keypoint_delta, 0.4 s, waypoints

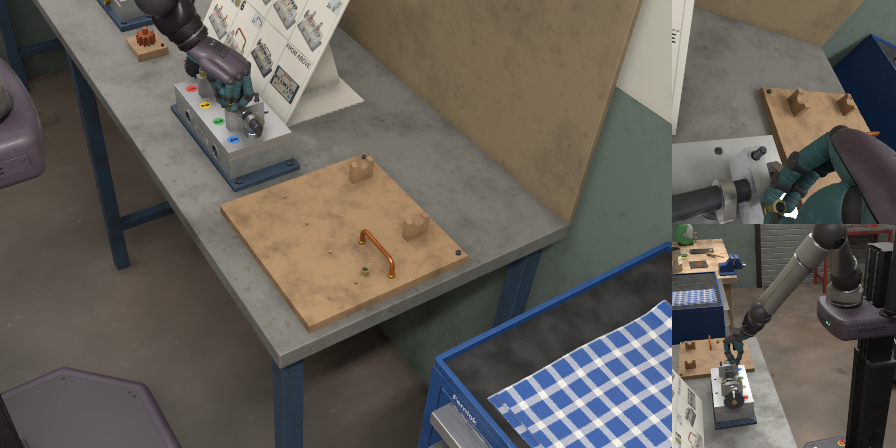R -164 855 1221, -1 100 0, 97 1 -22, 4, tips 15 35 124, 24 53 125, 6 55 125, -10 43 56, -22 42 51. Base. Camera 971, 2 69 73, 100 -3 0

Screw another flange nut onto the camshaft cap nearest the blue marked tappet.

R499499500520500513483499486t501517494i498493497m500493496r500500501l500500500 B500500500
